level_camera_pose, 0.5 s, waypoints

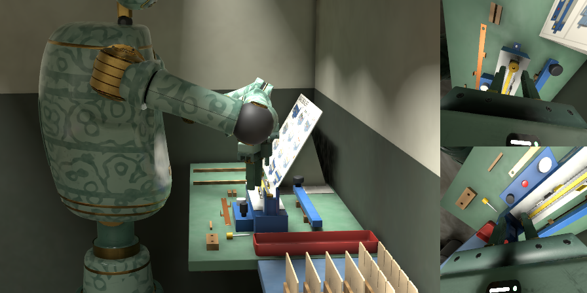R 84 475 1719, -1 100 0, 45 0 89, 33. L 113 475 1966, 1 100 0, 99 -1 13, 33. Base. Camera 1425, 0 21 98, 100 1 0
R521619680499600500545500589033 L528619741501600500599499513033 B500500500

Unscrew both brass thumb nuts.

R530619682500600500599500512033 L528619741500600500599500513033
